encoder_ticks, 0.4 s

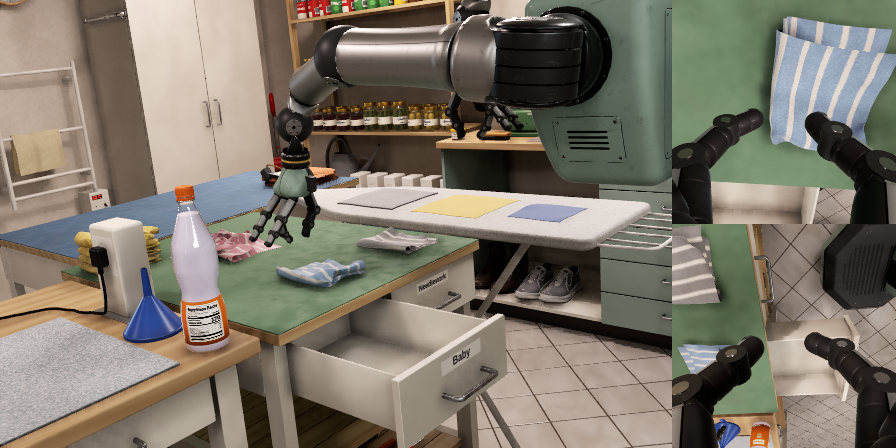R joints 134 47 -121 115 -75 29 -25, 480 -237 1140, 1 10 -99, -100 1 -1, 30, tips 0 -24 145, 23 103 129, 0 23 147, -23 102 129. L joints 98 0 -121 43 -68 22 -133, 718 86 972, 13 1 -99, -1 -100 -1, 31, tips 0 25 145, 23 -103 129, 0 -23 147, -23 -102 129. Torso joints 785. Base. Camera -382 1098 1347, 68 -70 -24, -73 -67 -10
3576,2587,672,3361,1197,2379,1769,30,0,-24,145,23,103,129,0,23,147,-23,102,129,3158,2050,677,2538,1271,2293,531,31,0,25,145,23,-103,129,0,-23,147,-23,-102,129,785,0,0,2048

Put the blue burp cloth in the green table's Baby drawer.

3582,2586,674,3356,1190,2387,1765,30,0,-25,145,23,102,129,0,24,147,-23,102,129,3161,2051,686,2535,1260,2291,524,30,0,25,145,23,-103,129,0,-24,147,-23,-103,130,741,0,0,2048
